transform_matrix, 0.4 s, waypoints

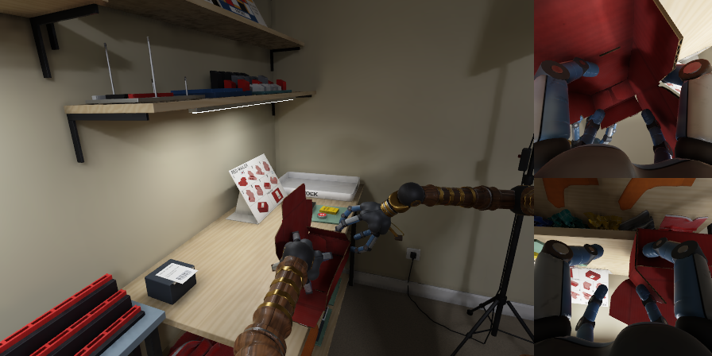R 672 -369 890, 72 7 -69, 34 83 44, 91, tips 0 -57 179, 59 -1 179, -2 53 178, -58 0 179. L 733 -131 869, 39 -72 -57, 78 59 -21, 115, tips 0 68 179, 66 0 179, 0 -67 179, -68 0 179. Base. Camera 271 629 1439, 60 -75 -29, -79 -61 -4
right matrix: -0.608 0.341 0.717 0.672 0.553 0.830 0.074 -0.369 -0.570 0.441 -0.693 0.890; gripper: 0.091; thumb: 0.000 -0.057 0.179; index: 0.059 -0.001 0.179; middle: -0.002 0.053 0.178; ring: -0.058 0.000 0.179
left matrix: -0.487 0.782 0.390 0.733 0.366 0.588 -0.721 -0.131 -0.793 -0.208 -0.573 0.869; gripper: 0.115; thumb: 0.000 0.068 0.179; index: 0.066 0.000 0.179; middle: 0.000 -0.067 0.179; ring: -0.068 0.000 0.179
base: 0.000 0.000 0.000

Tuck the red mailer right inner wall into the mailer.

right matrix: -0.571 0.327 0.753 0.675 0.363 0.923 -0.125 -0.359 -0.736 0.202 -0.646 0.888; gripper: 0.100; thumb: 0.000 -0.058 0.179; index: 0.058 0.001 0.180; middle: 0.004 0.062 0.180; ring: -0.058 0.001 0.179
left matrix: -0.479 0.780 0.402 0.734 0.353 0.591 -0.726 -0.132 -0.804 -0.205 -0.558 0.853; gripper: 0.113; thumb: 0.000 0.065 0.178; index: 0.113 0.006 0.172
